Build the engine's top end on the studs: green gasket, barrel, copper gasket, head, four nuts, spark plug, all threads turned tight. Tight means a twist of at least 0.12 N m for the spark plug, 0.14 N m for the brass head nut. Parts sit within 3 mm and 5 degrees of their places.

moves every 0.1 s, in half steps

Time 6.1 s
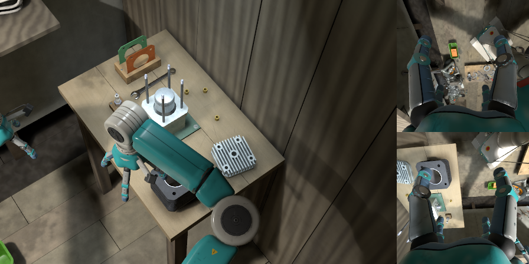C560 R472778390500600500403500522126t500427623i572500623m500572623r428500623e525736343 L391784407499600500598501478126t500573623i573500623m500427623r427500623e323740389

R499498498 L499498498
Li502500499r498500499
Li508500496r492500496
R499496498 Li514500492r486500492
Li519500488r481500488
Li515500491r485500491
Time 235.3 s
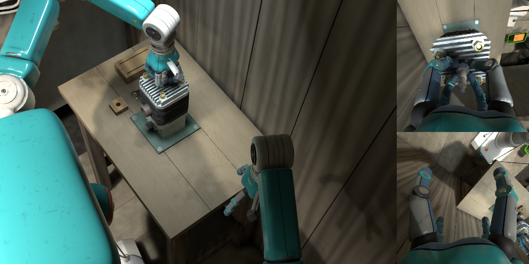C560 R541765367500600500455500590126t500427623i572500623m500572623r428500623e541739301 L487785463500600500484500401027t500520623i520500622m500480623r480500623e421725492

L498496501500380500500i502500501
L497496499500380500500
L497498499498380501500t500501501
L497498499498380501500e499488496
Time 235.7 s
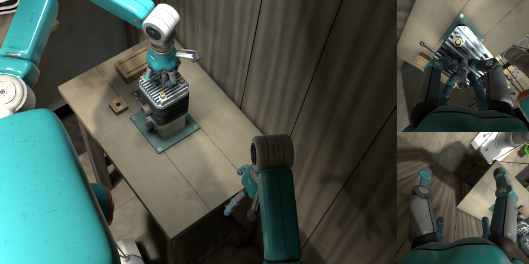C560 R541765367500600500455500590126t500427623i572500623m500572623r428500623e541739301 L486785463500600499567500426029t500521623i521500623m500479623r479500623e421723492

L499498498500380500500
L499496498500380500500
L497498499498380501500
L498498501498378501500e499488496
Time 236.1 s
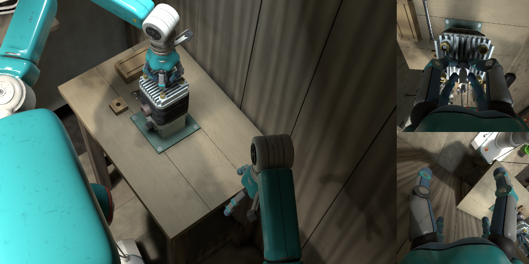C560 R541765367500600500455500590126t500427623i572500623m500572623r428500623e541739301 L487785463500600499600500506030t500522624i522500623m500479623r479500623e420721491

L497496499500380500500
L497496499501380502500
L497498499498380501500e500486494
L500498500498380501500
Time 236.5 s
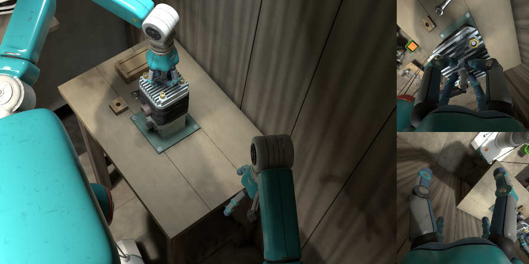C560 R541765367500600500455500590126t500427623i572500623m500572623r428500623e541739301 L486785463500600499558500582030t500522624i522500623m500479623r479500623e420718490

L499496498500380500500
L499496498500380500500
L497498499498380501500t500495500i496500500m500503501r503500501
L498498501498378501500t500494500i495500500m500504501r504500501e502484493
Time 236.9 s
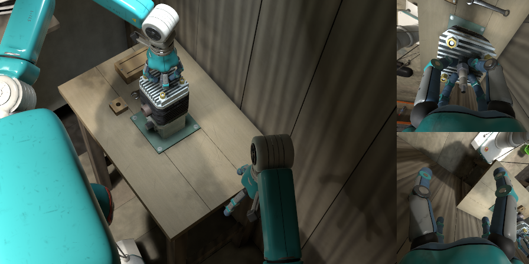C560 R541765367500600500455500590126t500427623i572500623m500572623r428500623e541739301 L487785463501600500473500596028t500521624i521500623m500479623r479500623e421716489

L498496501500396500500t500494499i495500500m500504500r505500500
L499496498500480500500t500497499m500504499
L497498499500568500500t500495498i493500497m500507497r507500497
L497498499500610500500t500491496i488500494m500512494r513500494
